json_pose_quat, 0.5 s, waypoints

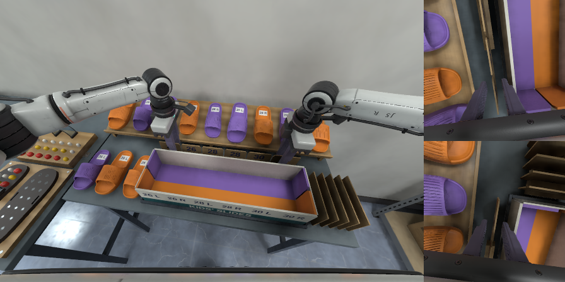R 463 -252 81, 1 1 -100, -99 14 -1, 34. L 520 143 83, 1 0 -100, -99 15 -1, 34. Base. Head 0 50. Camera 147 0 553, 64 0 -77, 0 -100 0
{"right": {"position": [0.463, -0.252, 0.081], "rotation": [0.007, -0.655, 0.755, -0.002], "gripper": 0.034}, "left": {"position": [0.520, 0.143, 0.083], "rotation": [0.005, -0.653, 0.757, -0.002], "gripper": 0.034}, "base": [0.000, 0.000, 0.000], "head": [0.001, 0.873]}

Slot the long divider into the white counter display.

{"right": {"gripper": 0.000}, "left": {"position": [0.520, 0.143, 0.084], "gripper": 0.000}, "head": [0.002, 0.873]}
